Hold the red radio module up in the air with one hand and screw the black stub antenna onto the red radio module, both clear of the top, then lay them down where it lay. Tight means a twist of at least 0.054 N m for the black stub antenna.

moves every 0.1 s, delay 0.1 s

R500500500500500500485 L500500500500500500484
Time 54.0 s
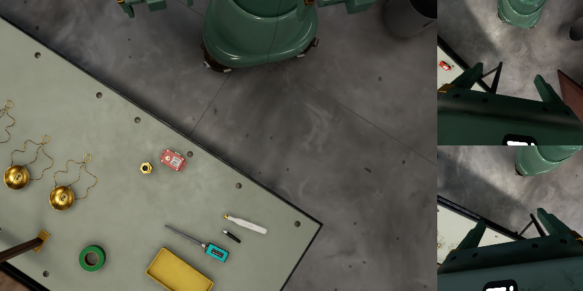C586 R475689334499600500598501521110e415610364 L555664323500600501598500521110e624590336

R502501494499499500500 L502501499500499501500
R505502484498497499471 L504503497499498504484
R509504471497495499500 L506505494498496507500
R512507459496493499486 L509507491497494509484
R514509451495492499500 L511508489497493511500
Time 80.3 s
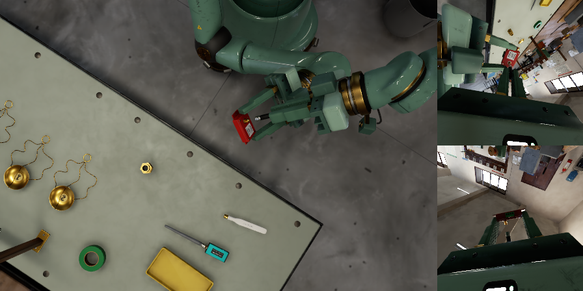C586 R517679272420474446542541419049e503725327 L528669276417554487469437429007e633663320

L495502499503503496500
L497501499
hold
hold
L500500501
hold
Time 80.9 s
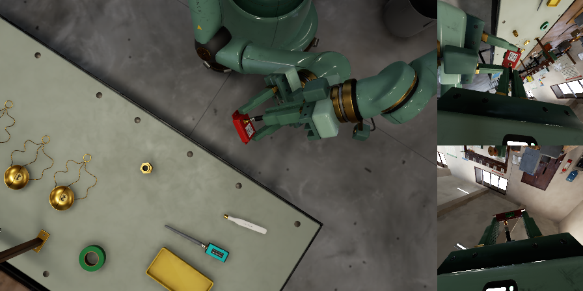C586 R517679272420474446542541419049e503725327 L526670275419559492464441428007e627660318

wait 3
L500499500500501499500
L500498500501501498500
L499498500502501496500
L500498500502501495500
L500498500501501496500
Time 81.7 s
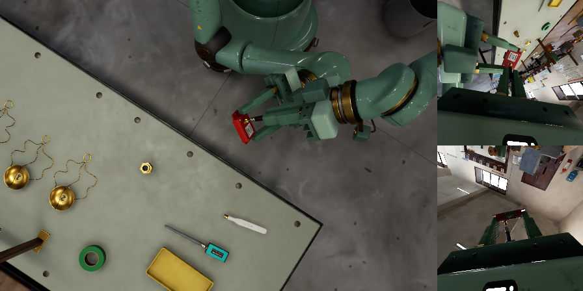C586 R517679272420474446542541419049e503725327 L526670275421561494461443428007e626658318

L500498500501501497500
hold
hold
hold
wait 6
L499500500500501501500
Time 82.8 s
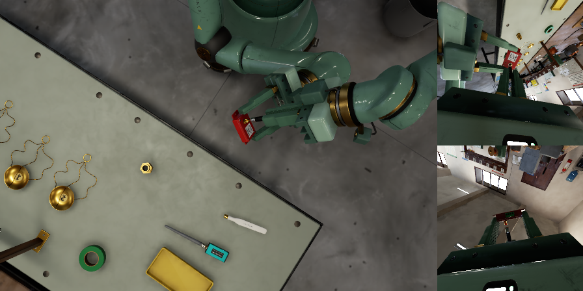C586 R517679272420474446542541419049e503725327 L526669275424565496458446427007e624655318

L498501500500501502500
L497502500
L497502501500500501500
L497502501
hold
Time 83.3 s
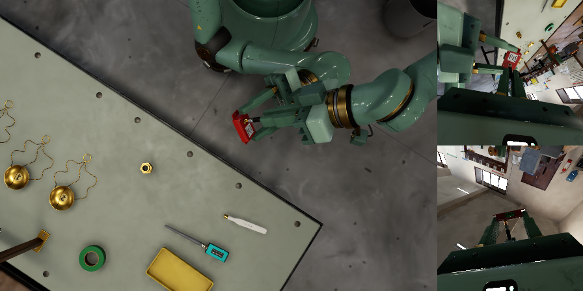C586 R517679272420474446542541419049e503725327 L525670275422563497458445428007e623657318

hold
L500500500498503500500
L500500500484515498500
L499499500468528497500
L499499500459535496500
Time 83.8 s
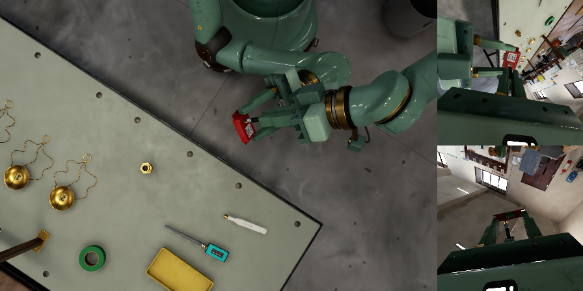C586 R517679272420474446541541419049e503725327 L524671275423563498448436444007e622657318

L500498500458536496500
L500498500458536496500
L500498501458537496500
L500498501457537496500
L500498501458537496500
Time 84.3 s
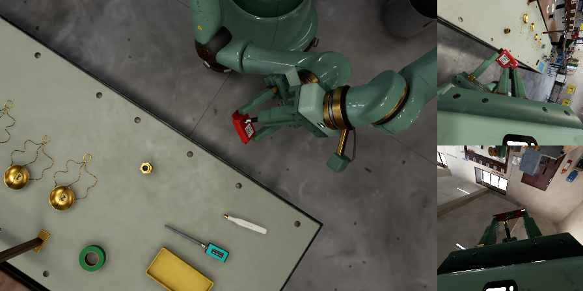C586 R517679272420474446542541419049e503725327 L524670275426567499438432539007e621654318

L500498501458537496500
L500498501458537497500
L500498501458537497500
R500500501500500501500 L500498501458536496500
L500498502458536496500
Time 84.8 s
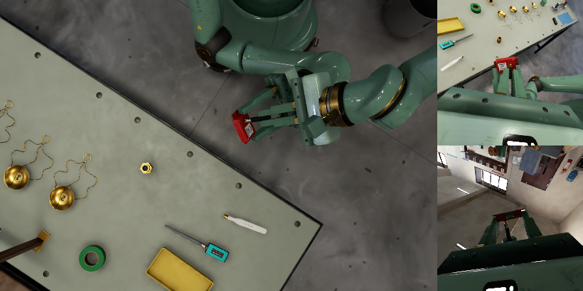C586 R517678272420474446541541419049e503725327 L524670275428569496487492599007e621652318

L500498502458537497500
L501498502458537497500
L501498502458537496500
L500499502458537496500
L500499502458538496500
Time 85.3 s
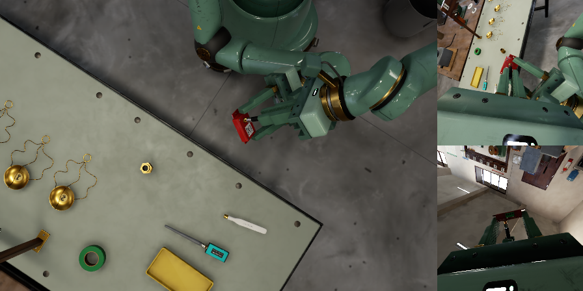C586 R517678272420473446541541419049e502725327 L524670275427568491547560565007e623652318

L501499502459537496500
L501499502458537496500
L501499502458537496500
L501500501461535496500
L502499501475523497500
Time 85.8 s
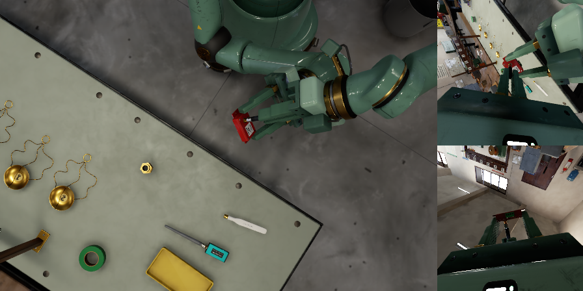C586 R517678272420473446541541418049e503725327 L524670275424564490564571471007e625654318

L502498501
L502497502
hold
L502498501
R499501499 L502498501
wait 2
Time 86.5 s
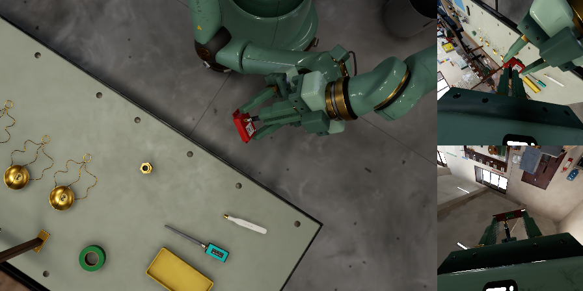C586 R517678272420473446541541419049e503725327 L524670275423564491559565452007e626655318

L502498502500500499510
hold
L501498501
hold
L499500500501500500500
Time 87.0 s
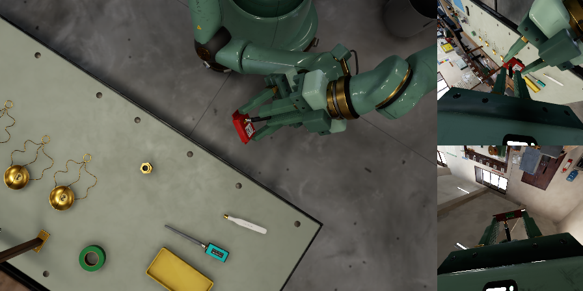C586 R517679272420473446541541419049e502725327 L525670276424564491560564452017e626654318

L496504500501501501500
L493507500505499502500
L494506500519487503500
L498502500535473504500
L500499501543465505500
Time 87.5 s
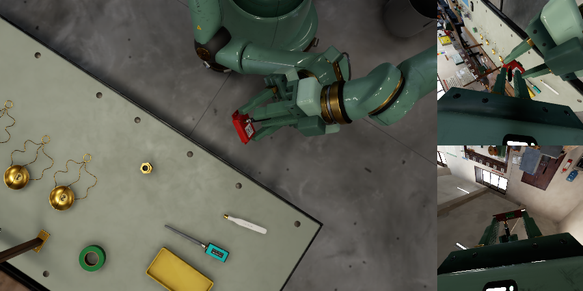C586 R517679272420473446541541419049e502725327 L523672275423563494562573472017e624656318

L500499501544463505500
L500499501544463505500
L500499500545463505500
L500499500544464505500e499504500
L500500501545463505500
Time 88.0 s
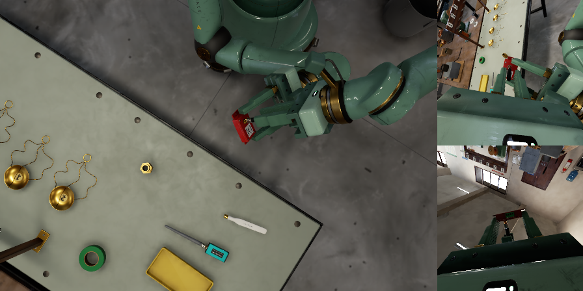C586 R517679272420473446541541419049e502725327 L523672275422563493542559569017e624656318

L500500501545463504500
L500500500544464504500
L500499500544464505500
L500500501544464505500
L500499501545463505500
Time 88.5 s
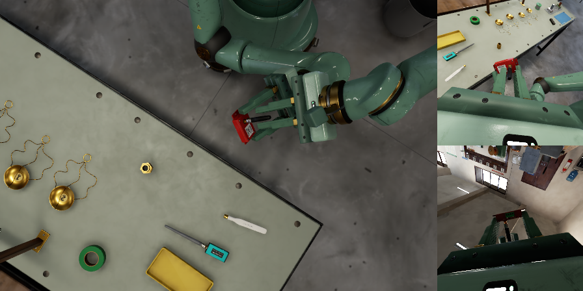C586 R517679272420473446541541419049e502725327 L523672275423563493480486597017e623657318

L499499501544464504500
L499499501544463504500
L500500501544464504500
L500500501545463505500
L500500501544464505500
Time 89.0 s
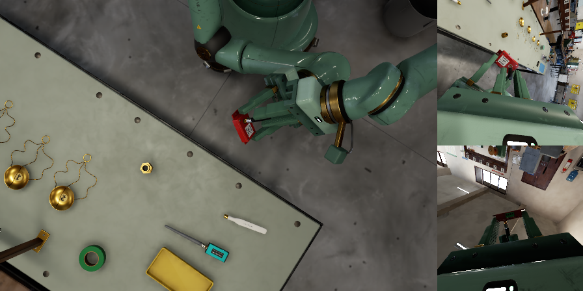C586 R517679272420473446541541419049e502725327 L523672275423564493438427528017e623657318

L500499501544463505500
L500499501544463504500
L500499501544464504500
L500499501544464505500
L500500501545463505500
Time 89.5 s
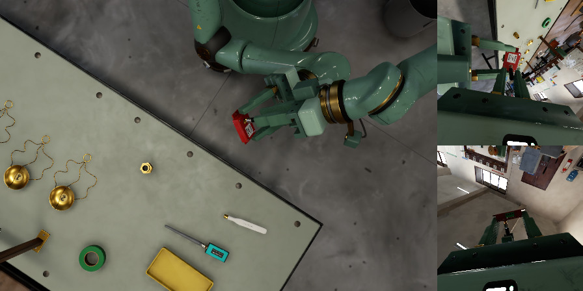C586 R517679272420473446541541419049e502725327 L523672275423564493457441431017e623657318

L500500501545464505500e498505499
L499499500544464505500
L499499500544464504500
L500499501545463504500
L500500501542466504500
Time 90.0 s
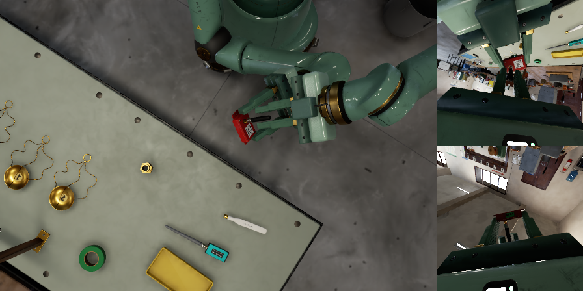C586 R517679272420473446541541419049e502725327 L523672275423563494519514403017e623659318

L500500501526478503500
L500500501510492502500
hold
hold
L500499500
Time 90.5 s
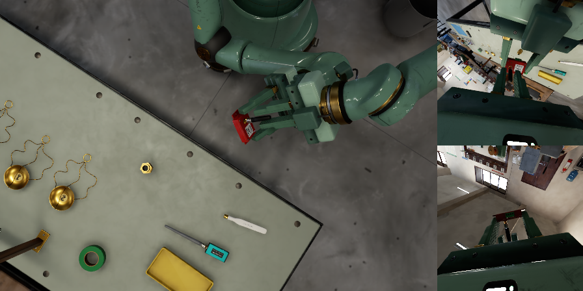C586 R517679272420473446541541419049e502725327 L523672275422563494542544421017e623660318

L500499499499500499483
hold
L499499500500500500500
hold
L500499500497502500500
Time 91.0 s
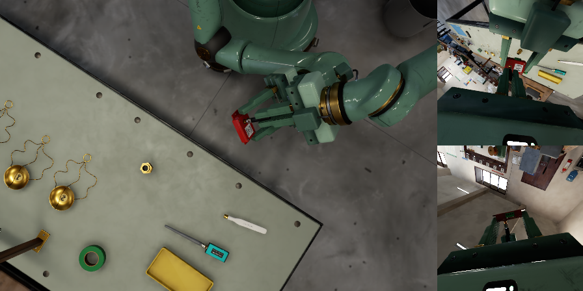C586 R517679272420474446541541419049e502725327 L523672275423563494542544420008e622659318

L500499501482515498500
L500499501465528496500
L500499501457535496500
L500499501456536496500
L500499500455536495500
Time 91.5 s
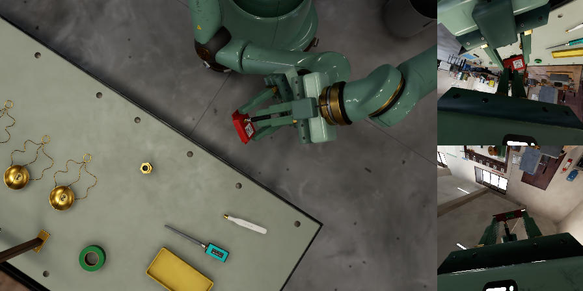C586 R517679272420474446541541419049e502725327 L523672275423563494505497400008e623659318

L500499501455536495500
L499499501455536495500
L500499501456536495500
L500500501456536495500
L500500501455537496500
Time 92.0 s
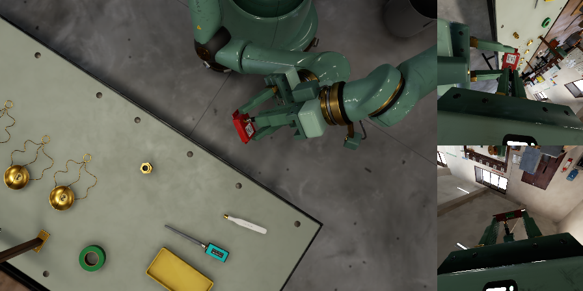C586 R517679272420473446541541419049e502725327 L523672275423564494448432448008e623657318

L500500501455537495500
L500500501456536495500
L499500501455536495500
L500500502456536495500
L500500502456536495500
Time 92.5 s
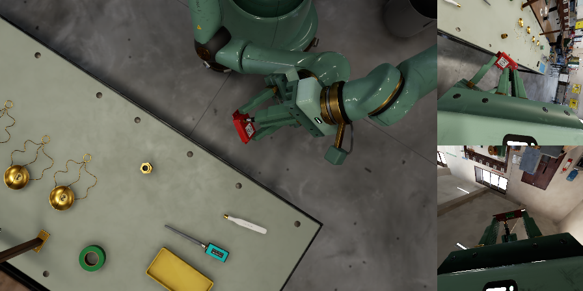C586 R517679272420473446541541419049e502725327 L523672275423563492442435548008e623657318

L500500501455537495500
L500500501456537495500
L500500501455537495500
L500500501455536495500
L501500501455536495500
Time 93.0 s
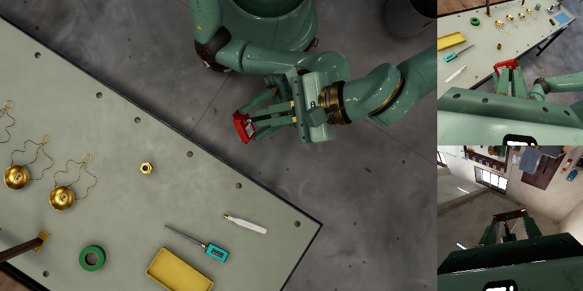C586 R517679272420473446542541419049e502725327 L522672275422562493494503600008e623657318

L501500500456536494500
L501500500456536494500
L500500500455536495500
L500500500455536496500
L500500500454537495500
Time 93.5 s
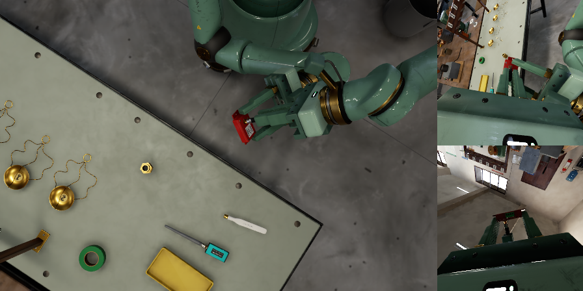C586 R517679272420473446541541419049e502725327 L523672275422563494551569552008e623656318

L500500500455536495500
L500500500455536495500
L500499500458534495500
L500499500473522497500
L500499500489508499500
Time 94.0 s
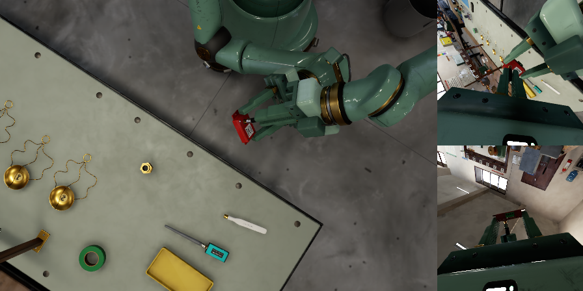C586 R517679272420474446541541419049e502725327 L523672275423563494559568456008e623656318

hold
hold
L500499500500500500510
L500499500500500500509
hold
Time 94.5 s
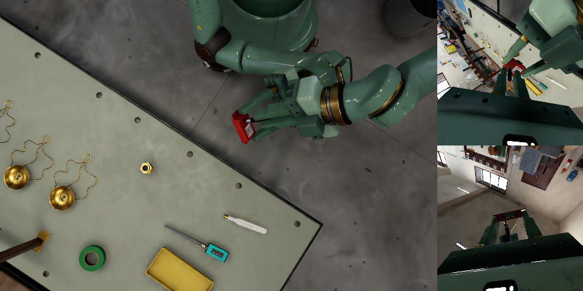C586 R517679272420473446541541419049e502725327 L523672275422563494557566451018e623656318

hold
L500499501503497500500
L500500501518485502500
L500500501534472504500
L500499501543465504500
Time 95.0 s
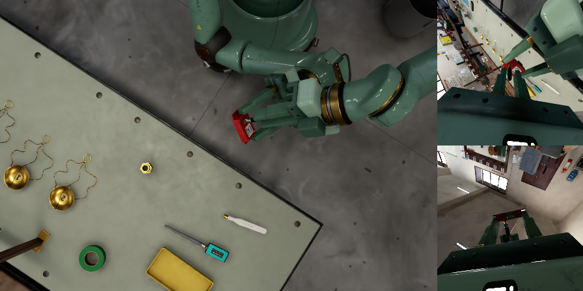C586 R517679272420473446541541419049e502725327 L523672275422563493562574472017e624656318

L500499501544464504500
L499499501545463505500
L500500501545463505500
L500500501544464505500e499504499
L500499501544464505500
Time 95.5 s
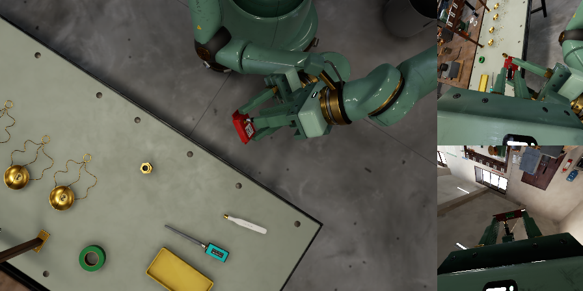C586 R517679272420473446541541419049e502725327 L523672275423563493542559569017e624656318

L500499500544463505500
L500499500545463505500
L500500501544464505500
L499500501544464504500
L500500501545463504500
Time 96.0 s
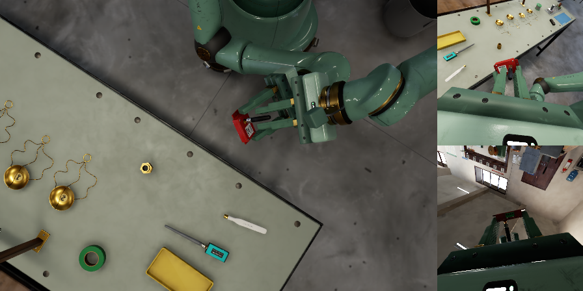C586 R517679272420473446541541419049e502725327 L523672275423563493480486597017e623657318

L500499501544463505500
L500499501544464505500
L500499501544464505500
L500500501544464504500
L500500501545463504500
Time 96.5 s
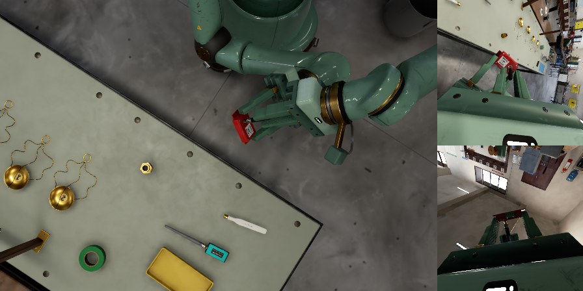C586 R517679272420473446541541419049e502725327 L523672275423563493438427529017e623657318

L500499500545463505500
L499499500544463505500e498505500
L500500501545463505500
L500500502545464505500
L500499501544464504500
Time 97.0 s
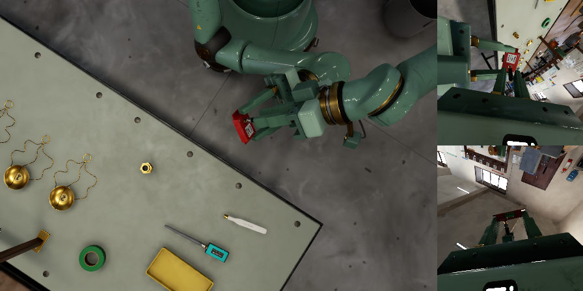C586 R517679272420473446541541419049e502725327 L523672275423563493458441431017e623658318

L500499500545464504500
L499499501544464505500
L500500501544463505500
L500499500544463505500
L500499500542466504500
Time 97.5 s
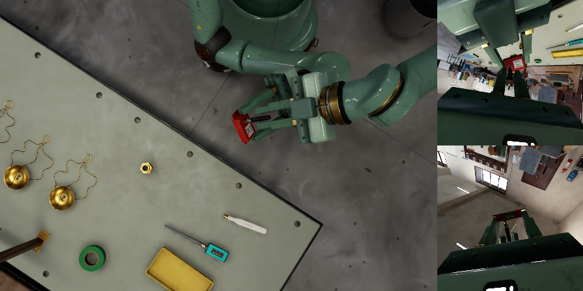C586 R517679272420473446541541419049e502725327 L523672275423563493520514403017e622659318

L500500501527479503500
L500500501510492501500
hold
L500499501500500500483
hold
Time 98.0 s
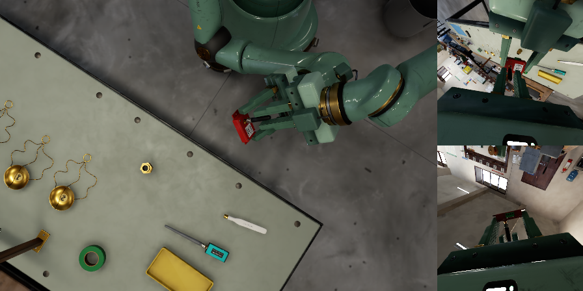C586 R517679272420473446541541419049e502725327 L523672275423563494542544421017e622660318

hold
hold
L500499501496503500500
L500499501481515498500
L500499500466528496500
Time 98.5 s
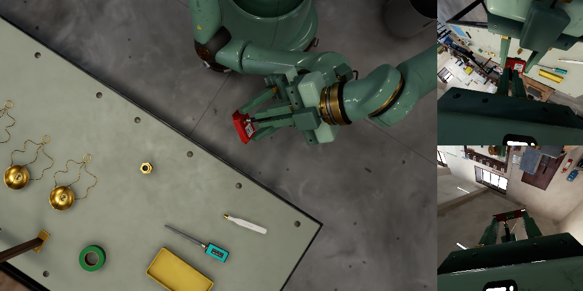C586 R517679272420473446541541419049e502725327 L523672275422563494539540417008e622660318

L500499500458535495500
L500500501456536495500
L500500501455536495500
L500499501455536495500
L500499501456536495500
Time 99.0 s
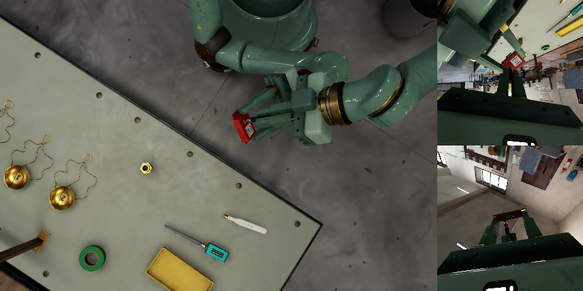C586 R517679272420473446542541419049e502725327 L523672275423563494480466408008e622658318

L500499501455537495500
L500500501455537495500
L500500501455537495500
L500500501456536496500
L500499501455536496500
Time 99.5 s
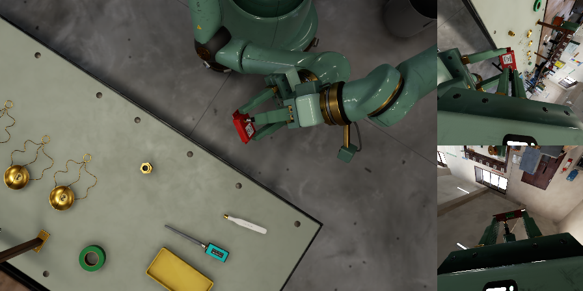C586 R517679272420473446541541419049e502725327 L523672275423564493437423488008e623657318

L500500501456536495500
L500500501455537495500
L500500501456536495500
L500500501456536495500
L500500501455536495500
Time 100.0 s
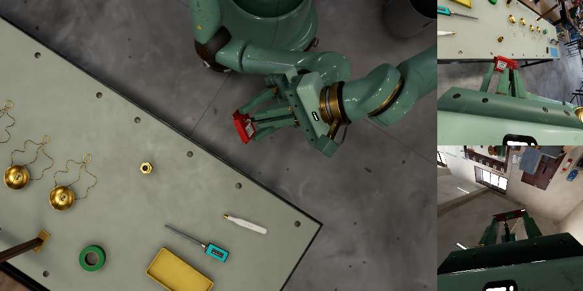C586 R517679272420473446541541419049e502725327 L523672275423563493457457579008e623657318

L500500501455537495500
L500500500455536495500
L500500500455536495500
L500500500455536495500
L501500500455536495500
